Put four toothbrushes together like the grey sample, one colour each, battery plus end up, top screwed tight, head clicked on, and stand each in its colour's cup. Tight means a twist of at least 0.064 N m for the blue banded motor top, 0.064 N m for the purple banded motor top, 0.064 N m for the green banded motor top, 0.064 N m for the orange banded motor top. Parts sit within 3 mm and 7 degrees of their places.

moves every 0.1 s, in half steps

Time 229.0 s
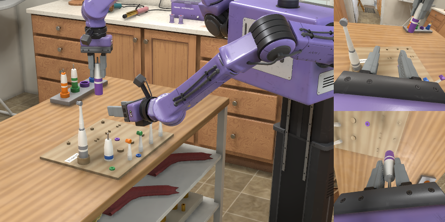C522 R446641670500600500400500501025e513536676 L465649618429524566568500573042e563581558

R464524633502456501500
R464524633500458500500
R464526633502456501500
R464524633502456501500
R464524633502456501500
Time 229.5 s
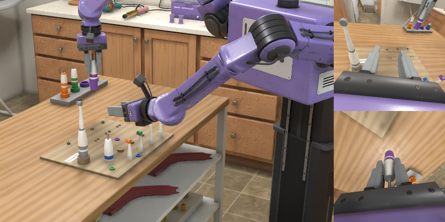C522 R438647698500600500405500469025e505540694 L465649618429524566568500573042e563581558

R464524633502458501500e473540594
R464524633502458501500e471546584
R464524633502456501500e472550574
R463524634502456501500e473554565
R462524632502456501500e469560558
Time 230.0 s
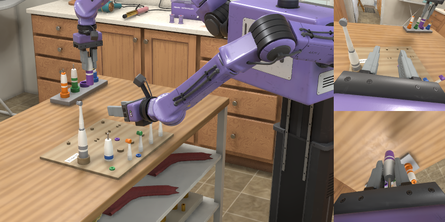C522 R431653726501600500420500440025e498550712 L465649618429524566568500573042e563581558

R462522632502456501500e473566560
R462522632501456503500e474576566
R464522628501458503500
R465520622501462503500
R471516602502468501500
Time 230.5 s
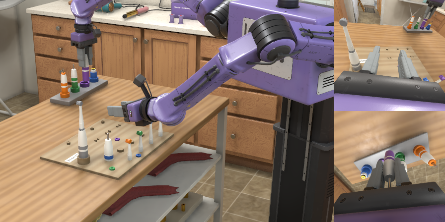C522 R424657751500600499440500420025e493567726 L465649618429524566568500573042e563581558

R477512578502474501500
R485506551502484501500
R493500526
hold
hold
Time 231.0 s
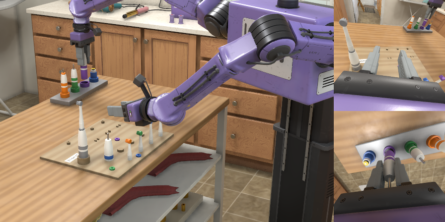C522 R420660765500600500453500412025e492577730 L465649618429524566568500573042e563581558

hold
hold
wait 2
R498498499
hold
hold
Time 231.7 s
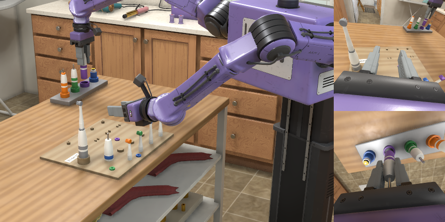C522 R420660765500600500453500412025e491577730 L465649618429524566568500573042e563581558

hold
R500512500
R502524501
R502536501
R500536500
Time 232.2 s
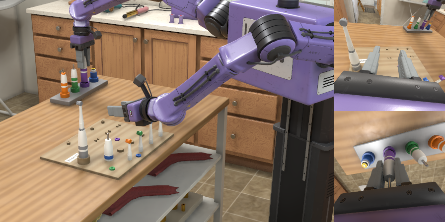C522 R420663765500600500453500412025e491579731 L465649618429524566568500573042e563581558

R500532500
R500524500
hold
hold
hold
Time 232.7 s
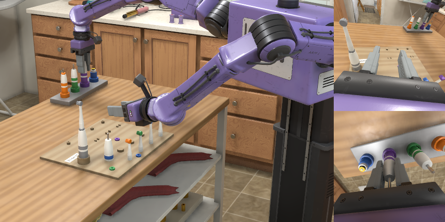C522 R420668765500600500453500412025e490582731 L465649618429524566568500573042e563581558

R500502500500498500515 L508488493
R500498500500498500514 L518476482
R500484500 L532454469
R500462500 L544440460
R501434498 L554424449
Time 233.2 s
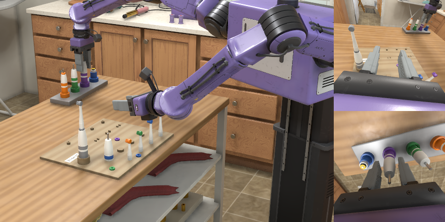C522 R420666765500600500453500411039e490581731 L469643614429524566568500573042e568575554

R504416497 L562416442e570420467
R505418496 L561418444e572422475
R505434491500500500504 L556426450
R507460470500496500500 L542444463
R512476443500494500500e507438465 L529458475
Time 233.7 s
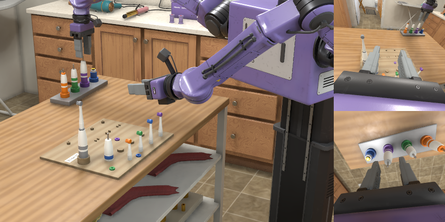C522 R421651762500600500454500411043e493571729 L482626602429524566568500573042e583560548

R520490411500490500500e507422440 L516476486
R529498389501490498500e508420429
R535504374501488498500e514426431
R535508369498488499500
R536512367498488499500 L500500500
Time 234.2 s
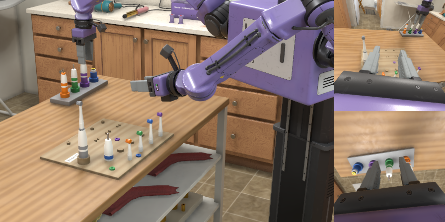C522 R427651738500600500462500408043e496555716 L483624601429524566568500573042e586558548

R536512367498488499500
R535512365498488499500
R535510365500486500500
R534510367500486500500
R534510367498486499500
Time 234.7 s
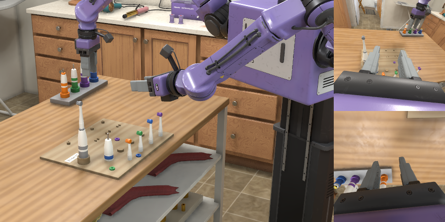C522 R433653712499600501470501405043e499546702 L483624601429524566568500573042e586558548

R534510367498488499500
R534512367498488499500
R534512367498488499500
R534512367498488499500
R534510367498488499500
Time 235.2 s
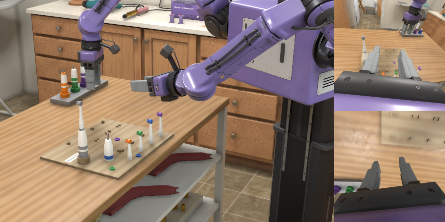C522 R441656681500600500479500402043e501543688 L483624601429524566568500573042e586558547

R534510367500486500500
R534510367500486500500
R534510367500486500500
R535512365498488499500
R534512367498488499500
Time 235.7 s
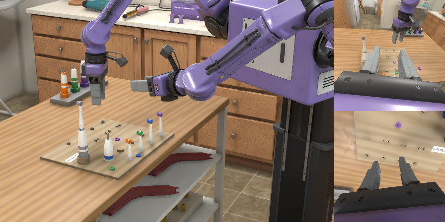C522 R449658652500600501489501401043e504543673 L483624601429524566568500573042e586558548

R534510367498488499500e508514441
R536510367498488499500e506518446
R536512367497486501500
R533512368497488501500
R531516376497488501500
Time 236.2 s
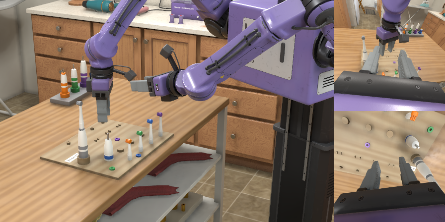C522 R455661627500600500497500400043e506547659 L483624601429524566568500573042e586558547

R527520388500490500500
R521524416500490500500
R514526444
R508518472
hold
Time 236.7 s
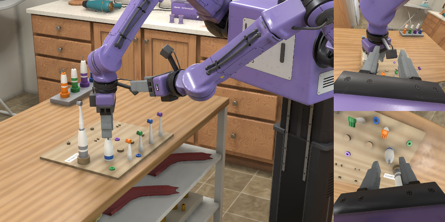C522 R460666610500600501503501400043e507554650 L483624601429524566568500573042e586558547

hold
hold
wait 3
R499500502
hold
hold
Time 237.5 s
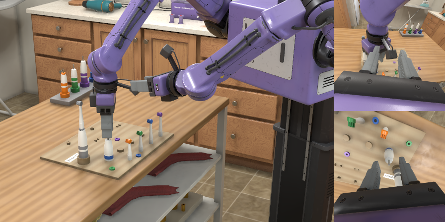C522 R460666610500600500503500400043e507554650 L483624601429524566568500573042e586558547

R501520503
R501540503
R501564503
R499574502
R500568500
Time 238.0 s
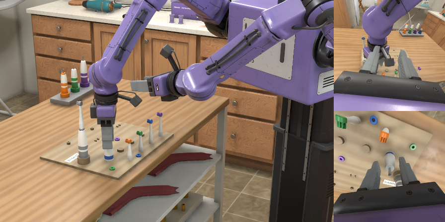C522 R460676610500600501503501400043e504559647 L483624601429524566568500573042e586558547

R500552500
R500528500
hold
R502502501
R502500501500498500473
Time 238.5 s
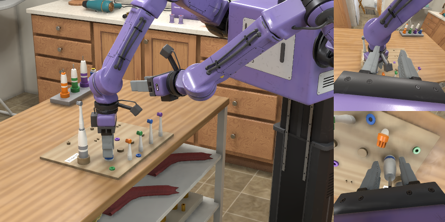C522 R460681610500600500503500400041e502563646 L483624601429524566568500573042e586558547

hold
hold
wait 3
R500484500
R498470504
R498460517
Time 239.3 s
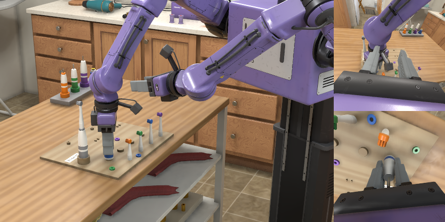C522 R460679610500600500504500400026e503562646 L483624601429524566568500573042e586558547

R494462537
R486470569500498500500
R479476600
R476482623500496500500
R475484634
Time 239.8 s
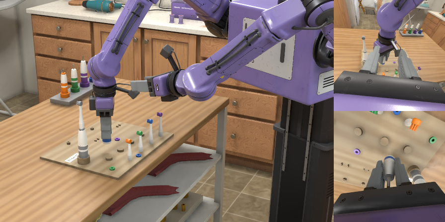C522 R457673625500600500505500400026e502554656 L483624601429524566568500573042e586558547

R475488638500496500500
R475488638
R475488638501496498500
R475488638
R474488640503496499500
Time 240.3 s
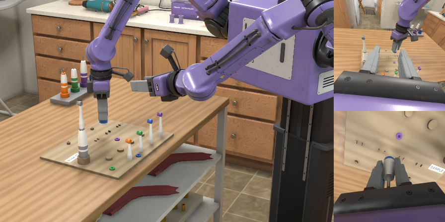C522 R451670655500600499508499400026e498548675 L483624601429524566568500573042e586558547

R474488640
R474488640502496501500
R475488638
R475488638502496501500
R474488640
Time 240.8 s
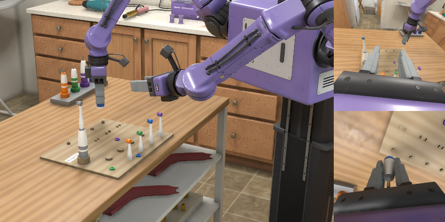C522 R445668684500600499510499401026e497547693 L483624601429524566568500573042e586558547

R474488640502496501500
R474488640
R475488638500496500500
R475488638
R475488638503496499500e501526559
